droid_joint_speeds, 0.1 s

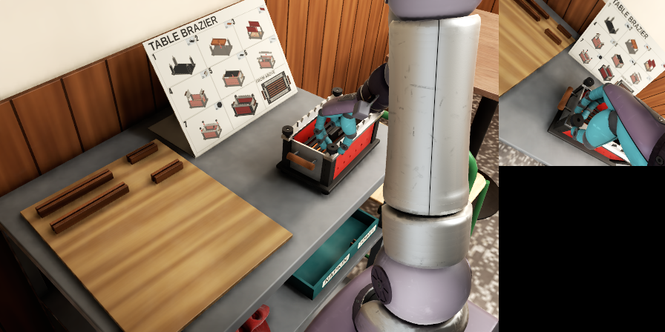R joints 32 21 -27 115 65 46 -108, 384 -272 136, 0 0 -100, 100 9 0, 21, tips 15 26 124, 24 63 125, 6 62 126, -10 43 56, -22 42 51. Torso joints 681. Base. Camera -30 397 738, 53 -54 -65, -71 -70 0

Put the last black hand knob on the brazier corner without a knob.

[0.11, 0.19, -0.01, -0.23, 0.00, 0.13, -0.01, 0.70, 0.000, 0.000, 0.000, 0.000, 0.000, 0.000, 0.000, 0.000, 0.000, 0.000, 0.000, 0.000, 0.000, 0.000, 0.000, 0.000, 0.000, 0.000, 0.00]
